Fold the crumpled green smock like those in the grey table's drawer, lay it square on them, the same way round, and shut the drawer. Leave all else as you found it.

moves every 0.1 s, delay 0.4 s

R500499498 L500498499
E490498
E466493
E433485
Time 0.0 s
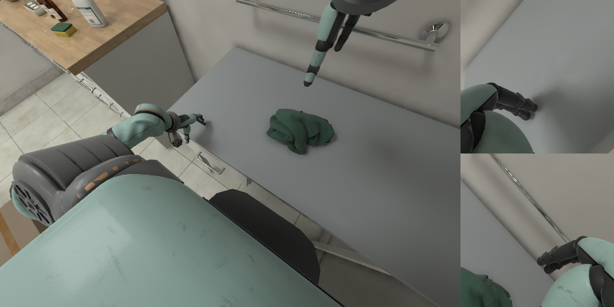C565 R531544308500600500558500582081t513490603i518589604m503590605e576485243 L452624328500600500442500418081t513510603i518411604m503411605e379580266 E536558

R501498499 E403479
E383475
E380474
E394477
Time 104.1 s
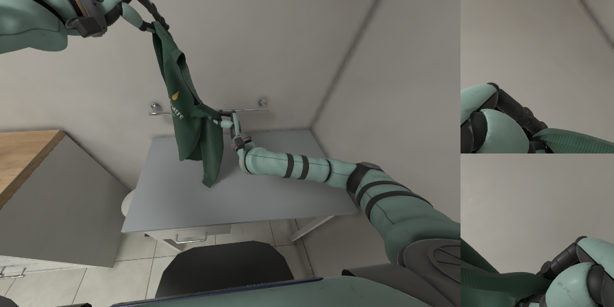C550 R484574350406490533534472590000t512532605i518539604m502539606e587588299 L460521356561564547477571434000t512469605i518459605m503462605e379518266 E494549

R511491505508496493500 L499503499
R511492504508497493500 L499503500
R511491504508497493500 L499504500
R511491505507497493500 L499504500
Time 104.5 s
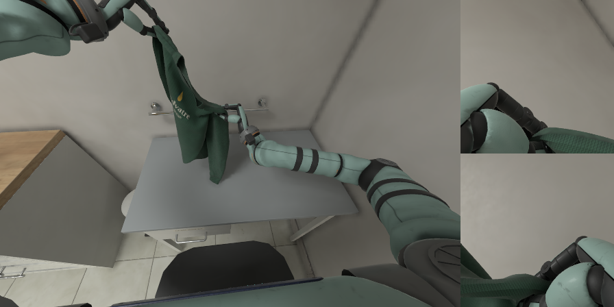C550 R488571352404492525526459587000t512532605i518539604m502539606e593584298 L460523356561564547477571434000t512469605i518459605m503462605e379519266 E494549

R511491505507497492500 L499503500
R510491504507497491500 L499504500
R510491504506498491500 L499504499
R511491505506498491500 L498504499
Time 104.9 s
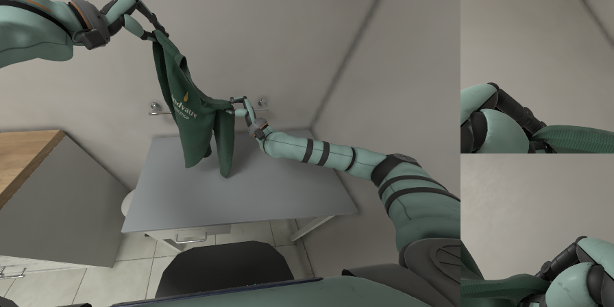C550 R493568355402500520516446583000t512532605i518539604m502539606e598578298 L459526357561564547477571434000t512469605i518459605m503462605e378521266 E494549

R511490504506499490500 L498504500
R510490504506499490500 L498505500
R509491504506499490500e506482500 L498505500
R510491504506500490500e507477500 L499504500
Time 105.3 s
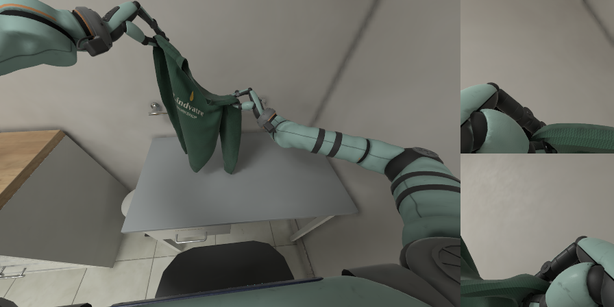C550 R498565357402511516505437577000t512532605i518539604m502539606e602572297 L458528358561564547477571434000t512469605i518459605m503462605e378522267 E494549

R510491503505500489500e506480499 L498505500
R509490503504500489500 L498505500
R509490504504501490500 L498504500
R510491504505501489500 L498505500
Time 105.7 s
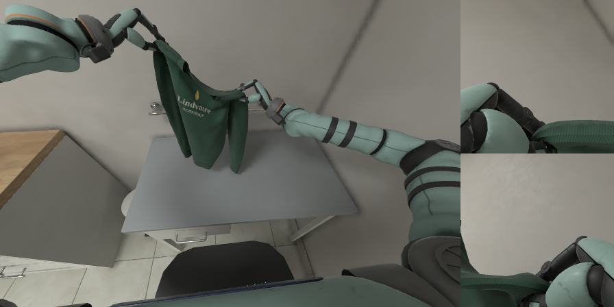C550 R502562360405525516494430571000t512532605i518539604m502539606e606564297 L457531358561564547477571434000t512469605i518459605m503462605e377524267 E494549

R510491503504502489500 L498505500
R509491503504503490500 L498505501
R508491502504502490500e503495497 L498506501
R507491502503502489500e501514499 L498506500
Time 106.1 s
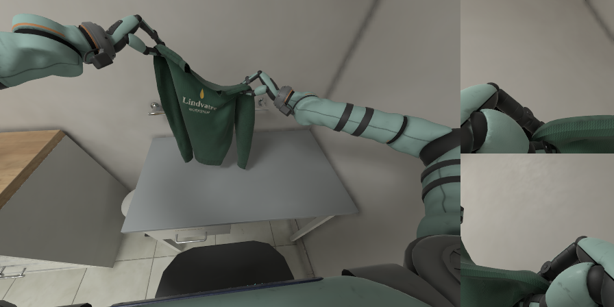C550 R507559362410539519483427566000t512532605i518539604m502539606e609556296 L456533359561564547477571434000t512469605i518459605m503462605e377526267 E494549

R508491503503504490500e498528499 L498505500
R511491504503505491500e499516499 L498505500
R511491504503505490500 L498506500
R507491503502506490500 L499506501498497502500
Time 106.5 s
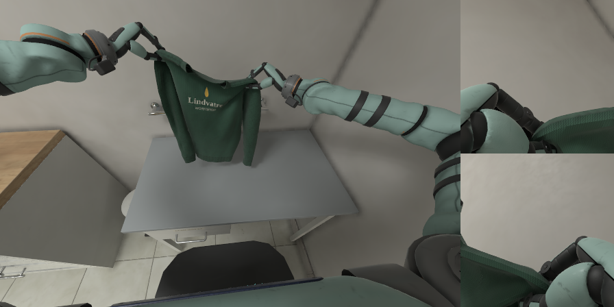C550 R511556365418552524472427562000t512532605i518539604m502539606e611551294 L455536360561564547477571434000t512469605i518459605m503462605e376528268 E494549

R504493503499509492500 L501505503496492504500
R503493505496512493500 L502504505495488505500
R503493506495513493500 L502504506494487506500
R503493505495513494500 L503504505494487506500
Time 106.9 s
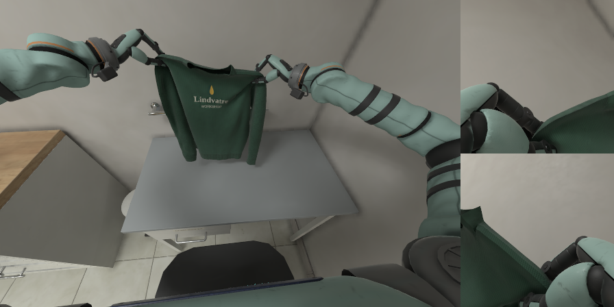C550 R516553367429562532465429561000t512533605i518539604m502539606e611557293 L454540361561564547477571434000t512469605i518459605m503462605e376530268 E494549

R503493505496513494500 L504504505494487506500
R503492505496512493500 L503504505494487506500
R503493505495512493500 L503504505494487506500t504470485
R503493505495513493500 L503504505495488506500
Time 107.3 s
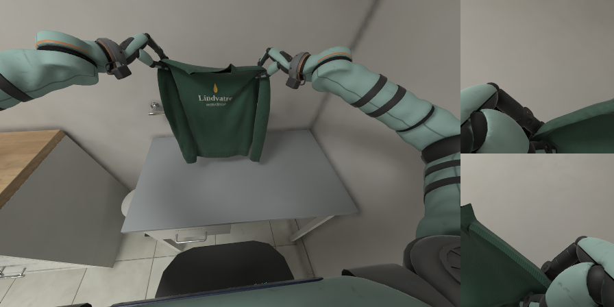C550 R518551370443572539468436570000t512533605i518539605m502539606e609556296 L454543364548572550483564425000t512469605i518459605m503462605e377534272 E494549

R503493505496513493500 L503504505494488506500
R501495503497510494500 L502503504495490505500
R501496501
hold
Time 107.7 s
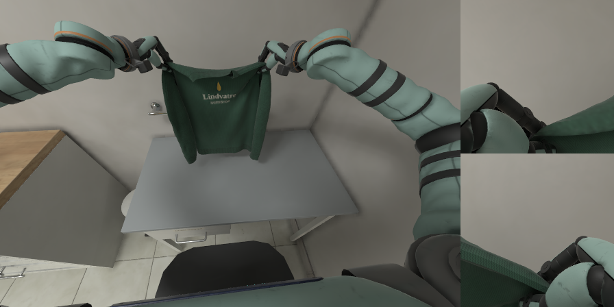C550 R520549373458580543476444579000t512533605i518539605m502539606e604552300 L455546367531580551493555417000t512469605i518459605m503462605e382532278 E494549

hold
hold
hold
hold
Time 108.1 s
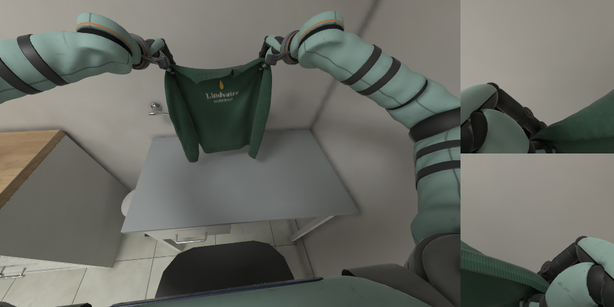C550 R521548375470584545484450585000t512533605i518539605m502539606e600548303 L455548369519585549501549413000t512469605i518459605m503462605e387530282 E494549

R499499499
R498499498
R499498498
hold
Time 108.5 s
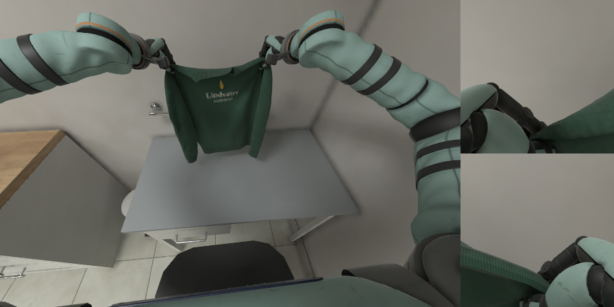C550 R521547376470584545484449585000t512533605i518539605m502539606e600547303 L455548369519585549501550413000t512469605i518459605m503462605e387530282 E494549

hold
hold
hold
hold
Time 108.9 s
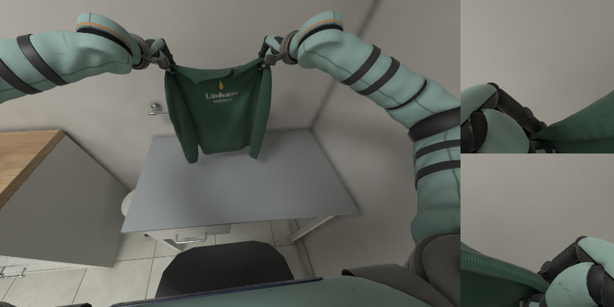C550 R521548375470584545483449585000t512533605i518539605m502539606e600548303 L455548369520585549501550413000t512469605i518459605m503462605e387530282 E494549

hold
hold
hold
hold
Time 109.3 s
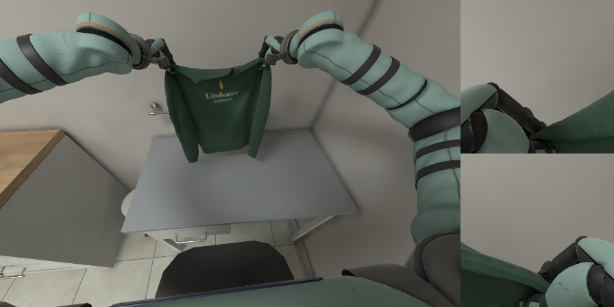C550 R521548375470584545483449585000t512533605i518539605m502539606e600548303 L455548369520585549501550413000t512469605i518459605m503462605e387530282 E494549

hold
hold
hold
hold
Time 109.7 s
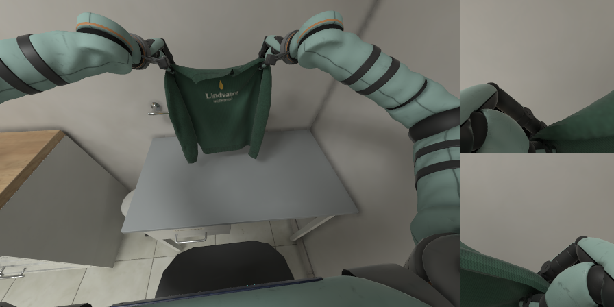C550 R521548375470584545483449585000t512533605i518539605m502539606e600548303 L455548369520585549501550413000t512469605i518459605m503462605e387530282 E494549

hold
R500499500500495498500 L500499500500505501500
R500501501500490497500 L499500501500510503500
R501501501500488497500 L498501501500512503500
R501501502500487497500 L498501502500513503500e497498496
R500501502501487497500 L499501502500513503500
R501501502501488496500 L499501502500512503500
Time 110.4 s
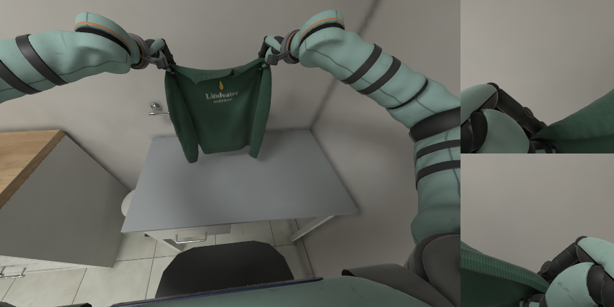C550 R521548376470585543478450584000t512533605i518539605m502539606e600547303 L455548369521585548496549413000t512469605i518459605m503462605e387530282 E494549

R501501502501488496500 L499501502501512503500
R500500502501488497500 L499501501501513503500
R500500501501488497500 L499501501500513504500
R500501501500487497500 L498501502500512504500
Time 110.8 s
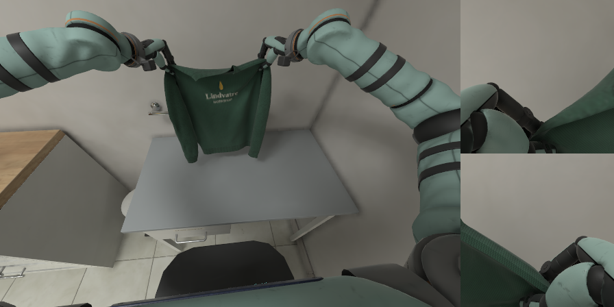C550 R521549377466586537460451577000t512533605i518539605m502539606e602548302 L455549370526587543476549416000t512469605i518459605m503462605e385529280 E494549

R501501502500487497500 L499501502500512503500
R500501502501488497500 L499501502500513503500
R500501502501488496500 L499501502500513504500
R500501502501487496500 L499501501501512504500
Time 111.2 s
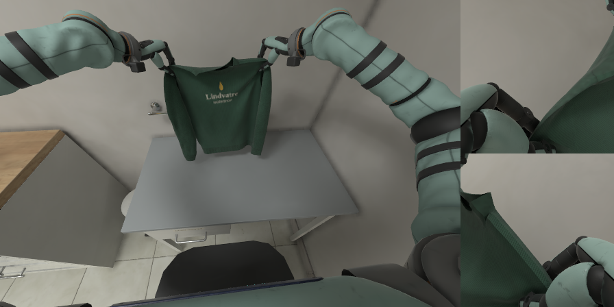C550 R521550378464588531444453568000t512533605i518539604m502539606e601548302 L455550372529588538458547422000t512469605i518459605m503462605e385530280 E494549

R500501501501487497500 L500501501501512503500
R500501501501489497500 L499501501500512503500
R501499500501493498500 L499499500500508502500
hold
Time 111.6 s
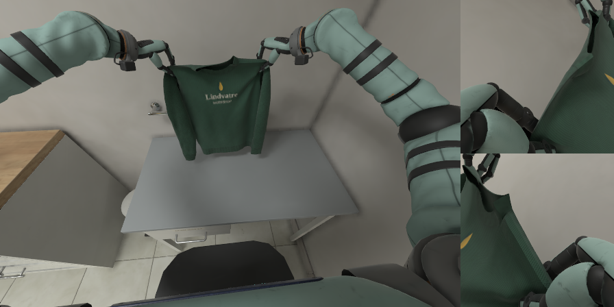C550 R521551380463590525429456555000t512533605i518539604m502539606e598550304 L454552373531590532442544432000t512469605i518459605m503462605e387534283 E494549

hold
L500498497
hold
hold
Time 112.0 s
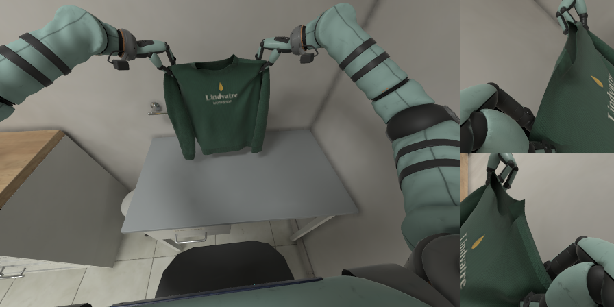C550 R521552380463590521421457544000t512533605i518539604m502539606e594551307 L454552374532590528432543441000t512469605i518459605m503462605e389539286 E494549

hold
hold
hold
hold
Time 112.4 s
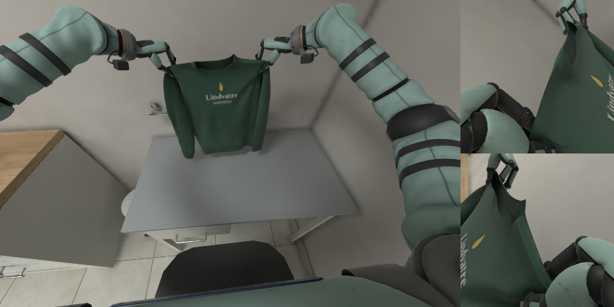C550 R521552380463590521421457544000t512533605i518539604m502539606e594551307 L454552374532590528432543441000t512469605i518459605m503462605e389539286 E494549

hold
hold
hold
hold
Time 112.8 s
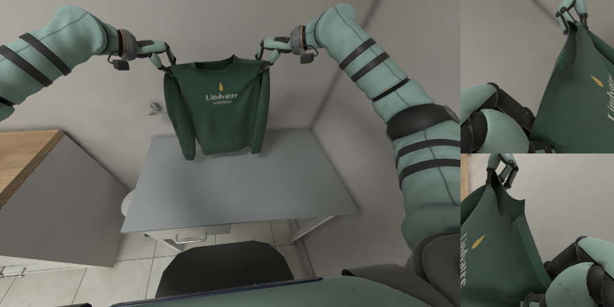C550 R521552380463590521421457544000t512533605i518539604m502539606e594551307 L454552374532591528432543441000t512469605i518459605m503462605e389539286 E494549

hold
hold
hold
hold
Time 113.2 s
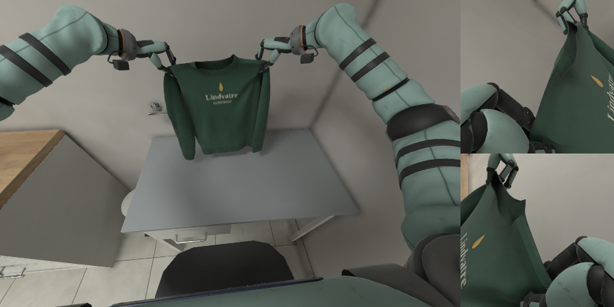C550 R521552380463590521421457544000t512533605i518539604m502539606e594551307 L454552374532590528432543441000t512469605i518459605m503462605e389539286 E494549

hold
hold
hold
hold
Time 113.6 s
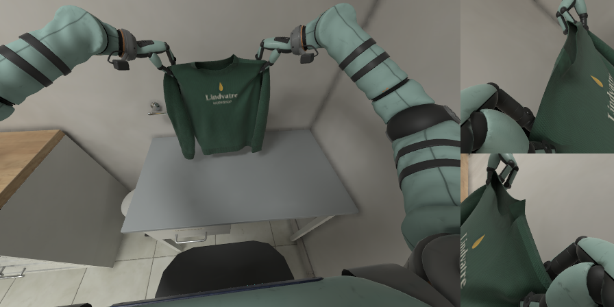C550 R521552380463590521421457544000t512533605i518539604m502539606e594551307 L454552374532590528432543441000t512469605i518459605m503462605e389539286 E494549

hold
hold
hold
hold
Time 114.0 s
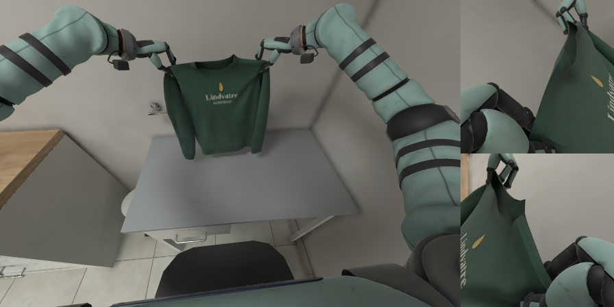C550 R521552380463590521421457544000t512533605i518539604m502539606e594551307 L454552374532590528432543441000t512469605i518459605m503462605e389539286 E494549

hold
hold
hold
hold
